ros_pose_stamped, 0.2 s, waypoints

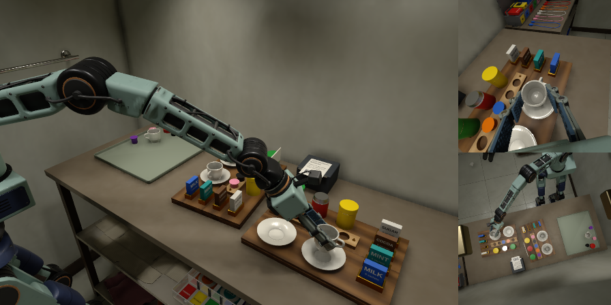R 476 -719 885, 37 -53 -76, -82 -58 0, 54. Base. Camera -111 -863 1424, 71 51 -49, 58 -81 -1
pose: {position: {x: 0.4759, y: -0.7189, z: 0.8848}, orientation: {x: 0.834, y: -0.431, z: 0.304, w: 0.160}}
gripper: {position: 0.0536}
base: {forward: 0.0000, left: 0.0000, turn_left: 0.000}

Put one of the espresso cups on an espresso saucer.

pose: {position: {x: 0.4759, y: -0.7189, z: 0.8758}, orientation: {x: 0.834, y: -0.431, z: 0.305, w: 0.160}}
gripper: {position: 0.0507}
